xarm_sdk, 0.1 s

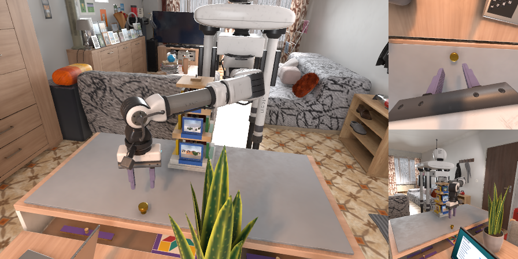R 823 -248 117, -1 0 -100, 28 -96 0, 43. Base. Camera 1321 -32 568, -88 -13 -46, -16 99 3
arm.set_servo_cartesian([822.6, -248.3, 116.7, -179.8, 0.5, 16.0])
arm.set_gripper_position(333)
base.move(0.0, 0.0, 0.0)

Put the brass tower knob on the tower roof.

arm.set_servo_cartesian([828.1, -250.7, 89.5, -179.8, -0.5, 20.6])
base.move(0.1, 0.0, 0.0)
